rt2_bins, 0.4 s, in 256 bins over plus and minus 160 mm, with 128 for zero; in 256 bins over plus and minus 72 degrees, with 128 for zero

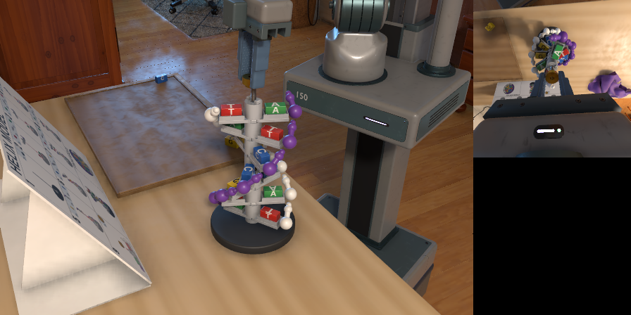R 573 114 290, 7 -3 -100, 33 94 0, 25. Camera 1116 574 598, -63 -57 -54, -67 75 -1

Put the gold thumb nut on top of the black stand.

0 128 128 124 127 128 128 255
